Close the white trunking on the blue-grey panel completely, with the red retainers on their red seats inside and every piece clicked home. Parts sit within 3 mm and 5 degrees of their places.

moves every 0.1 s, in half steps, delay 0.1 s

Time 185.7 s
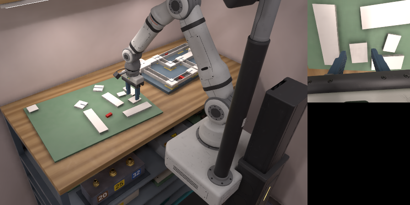C538 R482709526500600500431500572054e528579489

R500524500
hold
R502502499
hold
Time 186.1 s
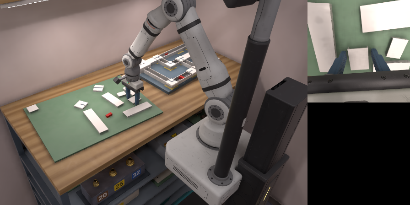C538 R482714526500600500431500572054e525582491

R500500500
R500500500500502500478
R500500500
hold
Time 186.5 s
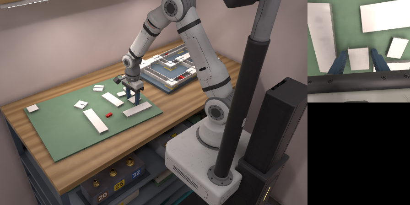C538 R482715526500600500431500573054e525582491

hold
hold
hold
R500494500500498500500
